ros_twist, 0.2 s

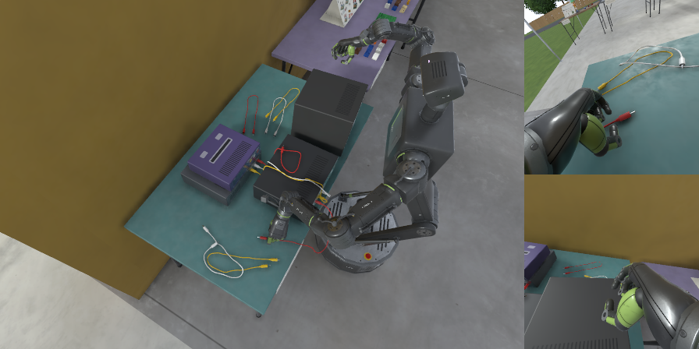R 380 -337 414, 21 37 -91, 87 -50 -1, 11, tips 17 29 106, 17 66 108, 6 44 74, -10 40 66, -21 39 59. L 492 414 33, 27 2 -96, 10 -99 1, 11, tips 18 -28 106, 18 -65 107, 7 -44 74, -10 -40 66, -21 -39 60. Base. Camera 380 890 1391, 15 -49 -86, -96 -28 0

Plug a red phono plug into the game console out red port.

right_twist: {linear: {x: -0.001, y: -0.002, z: 0.000}, angular: {x: 0.00, y: 0.00, z: 0.00}}
right_gripper: {position: 0.011}
right_thumb: {thumb_x: 0.000, thumb_y: 0.000, thumb_z: 0.000}
right_index: {index_x: 0.000, index_y: 0.000, index_z: 0.000}
right_middle: {middle_x: 0.000, middle_y: 0.000, middle_z: 0.000}
right_ring: {ring_x: 0.000, ring_y: 0.000, ring_z: 0.000}
right_little: {little_x: 0.000, little_y: 0.000, little_z: 0.000}
left_twist: {linear: {x: 0.000, y: 0.000, z: -0.007}, angular: {x: 0.00, y: 0.00, z: 0.00}}
left_gripper: {position: 0.011}
left_thumb: {thumb_x: 0.000, thumb_y: 0.000, thumb_z: 0.000}
left_index: {index_x: 0.000, index_y: 0.000, index_z: 0.000}
left_middle: {middle_x: 0.000, middle_y: 0.000, middle_z: 0.000}
left_ring: {ring_x: 0.000, ring_y: 0.000, ring_z: 0.000}
left_little: {little_x: 0.000, little_y: 0.000, little_z: 0.000}
cmd_vel: {linear: {x: 0.000, y: 0.000}, angular: {z: 0.00}}
